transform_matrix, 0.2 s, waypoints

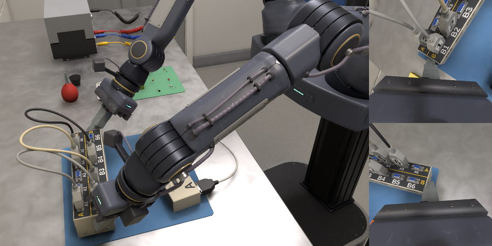R 716 -49 45, 71 7 -70, 12 -99 2, 0. L 774 227 47, 46 -32 -83, -88 -25 -40, 0. Camera 820 668 585, -35 -72 -60, -89 45 -1
right matrix: 0.692 0.119 0.712 0.716 0.095 -0.993 0.074 -0.049 0.716 0.017 -0.698 0.045; gripper: 0.000
left matrix: 0.082 -0.883 0.462 0.774 -0.913 -0.252 -0.319 0.227 0.399 -0.395 -0.828 0.047; gripper: 0.000

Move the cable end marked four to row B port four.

right matrix: 0.688 0.141 0.712 0.716 0.101 -0.990 0.099 -0.043 0.719 0.004 -0.695 0.046
left matrix: 0.071 -0.888 0.455 0.774 -0.905 -0.249 -0.344 0.221 0.419 -0.387 -0.821 0.047
